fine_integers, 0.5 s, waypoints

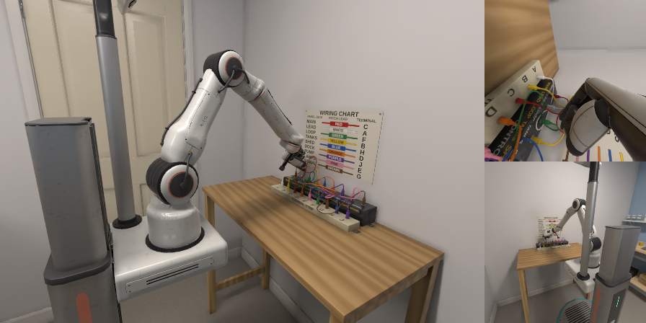R 768 205 154, 78 -6 -62, 9 100 2, 0, tips 30 64 114, 24 72 178, 9 62 111, -14 57 95, -32 54 86. Base. Camera -81 -642 472, 48 84 -24, 87 -50 1
76797,20469,15356,1088,22421,-303,0,3019,6354,11428,2371,7233,17779,860,6159,11057,-1396,5669,9450,-3157,5431,8612,0,0,0

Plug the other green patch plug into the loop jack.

77758,20012,13463,-238,23928,2391,0,2975,6318,11404,2411,6798,17703,858,6196,10573,-1385,5676,9349,-3122,5416,8529,-2,10,0
